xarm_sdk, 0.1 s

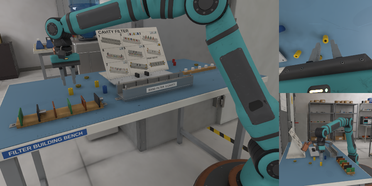R 408 755 61, 0 0 -100, -35 94 0, 31. Camera -412 554 295, 93 -13 -36, -15 -99 -4
arm.set_servo_cartesian([408.0, 755.4, 61.2, 179.8, 0.1, -159.7])
arm.set_gripper_position(238)

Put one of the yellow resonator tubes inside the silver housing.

arm.set_servo_cartesian([407.6, 755.6, 55.6, 179.8, 0.1, -159.8])
